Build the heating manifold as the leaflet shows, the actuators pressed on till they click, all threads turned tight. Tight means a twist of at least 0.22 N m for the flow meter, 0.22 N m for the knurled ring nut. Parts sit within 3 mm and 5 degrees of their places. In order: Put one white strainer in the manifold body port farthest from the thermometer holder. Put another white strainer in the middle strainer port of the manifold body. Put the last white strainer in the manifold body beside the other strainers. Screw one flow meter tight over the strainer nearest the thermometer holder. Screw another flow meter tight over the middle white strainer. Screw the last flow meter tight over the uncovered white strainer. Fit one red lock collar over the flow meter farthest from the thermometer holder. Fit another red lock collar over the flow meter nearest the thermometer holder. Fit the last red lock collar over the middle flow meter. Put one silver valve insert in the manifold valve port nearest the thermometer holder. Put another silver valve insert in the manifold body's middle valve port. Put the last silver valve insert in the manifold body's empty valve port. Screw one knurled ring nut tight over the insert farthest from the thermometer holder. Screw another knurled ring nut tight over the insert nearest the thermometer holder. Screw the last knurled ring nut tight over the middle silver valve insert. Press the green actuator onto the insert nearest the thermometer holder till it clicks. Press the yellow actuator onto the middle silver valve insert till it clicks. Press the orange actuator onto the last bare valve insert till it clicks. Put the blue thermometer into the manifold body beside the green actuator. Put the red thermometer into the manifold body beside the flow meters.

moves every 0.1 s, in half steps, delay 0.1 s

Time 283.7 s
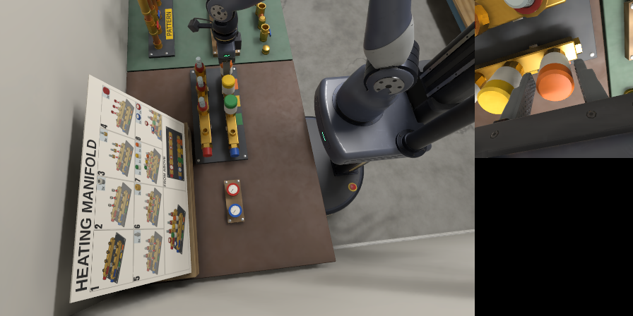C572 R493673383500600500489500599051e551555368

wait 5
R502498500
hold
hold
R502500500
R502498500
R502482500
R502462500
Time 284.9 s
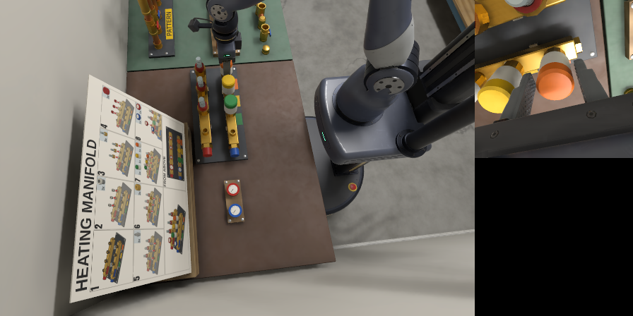C572 R493672383500600499489501599051e552554368

R501438490500502500500
R503424474500506500500
R507442438502516500500
R509470401502528500500
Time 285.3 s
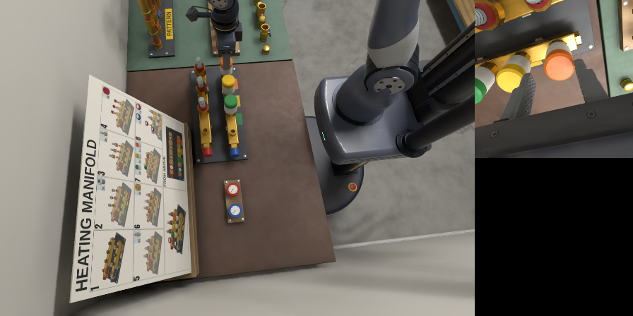C572 R494659379500600500492500600051e561549363

R510496381500538500500
R512510377500544500500
R512518379500550500500
R512522377498554500507
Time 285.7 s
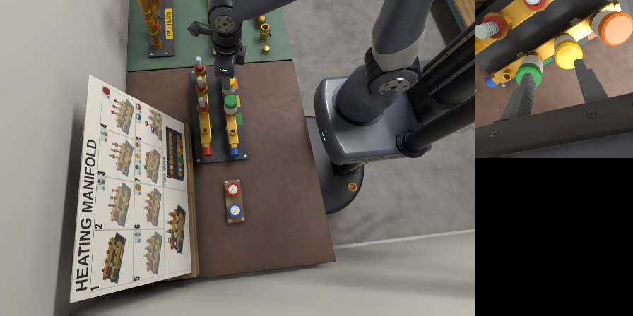C572 R496658354500600501522499598051e562548353

R512524379498556500500
R510524379500558500500
R510524377500560502500
R510526379498560502500
